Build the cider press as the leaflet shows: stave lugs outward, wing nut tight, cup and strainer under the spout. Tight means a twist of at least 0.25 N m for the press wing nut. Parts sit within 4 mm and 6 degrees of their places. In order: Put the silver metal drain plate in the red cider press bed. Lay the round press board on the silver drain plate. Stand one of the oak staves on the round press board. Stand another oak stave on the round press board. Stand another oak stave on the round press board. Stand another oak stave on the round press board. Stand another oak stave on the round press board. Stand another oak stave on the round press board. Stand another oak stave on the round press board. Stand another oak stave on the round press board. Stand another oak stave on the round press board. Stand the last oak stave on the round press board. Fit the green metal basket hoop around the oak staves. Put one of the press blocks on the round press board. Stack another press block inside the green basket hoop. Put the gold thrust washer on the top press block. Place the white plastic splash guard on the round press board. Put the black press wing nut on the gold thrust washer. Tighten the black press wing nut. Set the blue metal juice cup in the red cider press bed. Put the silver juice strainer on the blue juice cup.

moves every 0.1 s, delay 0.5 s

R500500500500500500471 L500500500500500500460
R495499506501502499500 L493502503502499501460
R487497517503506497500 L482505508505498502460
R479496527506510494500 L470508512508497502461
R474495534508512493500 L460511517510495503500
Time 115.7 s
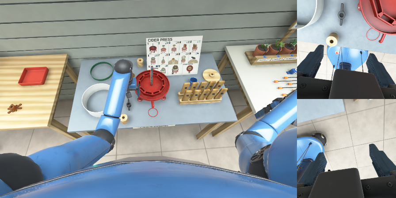C561 R657681319500600500600500503094e593637273 L472681352500600500600500503094e454643277

R471495537508513493500 L455512519512494503500
R471495539509513493500 L454512519512495503500
R472495538510513494500 L455512519512495503500
R472495538510513495500 L456511519513494503500
R472495538511513495500 L456511519513495503500
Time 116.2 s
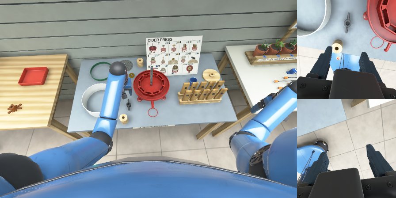C561 R650680328507600506600494492076e588639274 L462684356497600509600502507053e451644275

R472494538511513495500 L455511520513495503500
R471494538511513495500 L455512519513495503500
R470494539512513495500 L455511519513495502500
R471494538512512496500 L455511519513495502500
R471494538512512497500 L455510519514495502500
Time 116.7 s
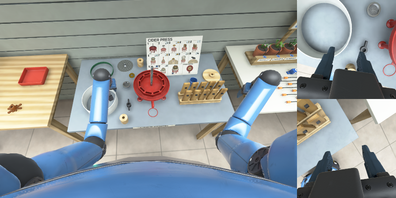C561 R633677351523595521592486463065e575643276 L435691368489594532598505519050e444647270

R471493538513512497500 L461509517512496501500
R471494538514511497500 L468507514510497501500
R475494534513509497500 L480504509507498501500
R479495528510508498500 L492501503
R486497518507505499500 L499499501
